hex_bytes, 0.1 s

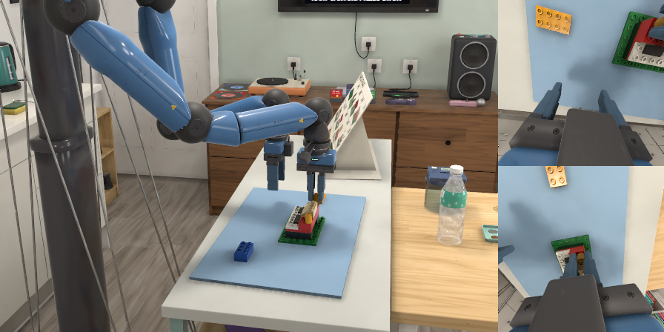R 165 614 1494, 0 100 0, 96 0 -26, 15. L 66 616 1610, 0 100 -1, -26 -1 -97, 72. Base. Camera 700, -1 33 94, 100 2 0

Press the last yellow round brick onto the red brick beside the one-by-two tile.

7F77FA80E800800800EE28008008008008008003D0800800800
